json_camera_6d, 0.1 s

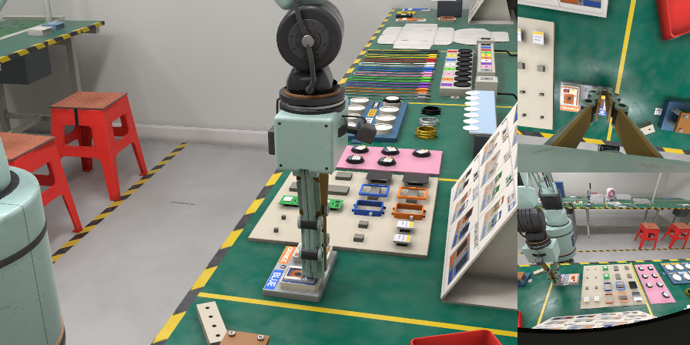R 83 130 1045, 4 93 37, -28 37 -89, 10. Camera 1371, -4 -93 -37
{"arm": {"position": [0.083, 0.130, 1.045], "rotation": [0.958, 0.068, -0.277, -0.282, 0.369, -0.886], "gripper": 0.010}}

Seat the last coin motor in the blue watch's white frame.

{"arm": {"position": [0.084, 0.134, 1.046], "rotation": [0.958, 0.067, -0.277, -0.282, 0.369, -0.886], "gripper": 0.008}}
